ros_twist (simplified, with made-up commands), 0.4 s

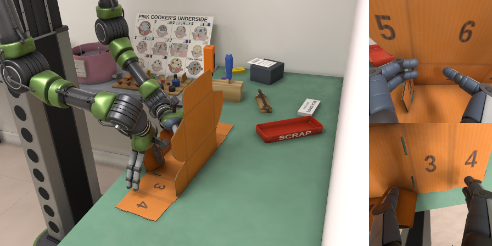R 451 -143 42, -1 -3 -100, 4 -100 3, 126, tips 0 -75 146, 12 74 147, -12 74 147. L 528 65 90, 99 -2 -10, -3 -100 -3, 44, tips 0 31 129, 12 -30 131, -12 -30 131. Base. Camera 1039 -850 696, -47 74 -48, 86 51 -5

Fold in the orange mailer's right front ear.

right_twist: {linear: {x: -0.027, y: 0.023, z: 0.000}, angular: {x: 0.01, y: 0.02, z: 0.01}}
right_gripper: {position: 0.126}
right_thumb: {thumb_x: 0.000, thumb_y: 0.000, thumb_z: 0.000}
right_index: {index_x: 0.000, index_y: 0.000, index_z: 0.000}
right_middle: {middle_x: 0.000, middle_y: 0.000, middle_z: 0.000}
left_twist: {linear: {x: 0.000, y: 0.000, z: 0.000}, angular: {x: 0.00, y: 0.00, z: 0.00}}
left_gripper: {position: 0.043}
left_thumb: {thumb_x: 0.000, thumb_y: 0.000, thumb_z: 0.000}
left_index: {index_x: 0.000, index_y: 0.000, index_z: 0.000}
left_middle: {middle_x: 0.000, middle_y: 0.000, middle_z: 0.000}
cmd_vel: {linear: {x: 0.000, y: 0.000}, angular: {z: 0.000}}
